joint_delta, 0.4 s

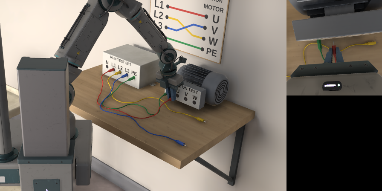R joints 48 32 -14 108 24 27 -32, 347 -463 58, 18 -20 -96, -74 -68 0, 11. Torso joints 509. Base. Camera -1280 -162 863, 89 -10 -44, -8 -100 5

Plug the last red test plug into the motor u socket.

R506503506497500500489489 B500500500
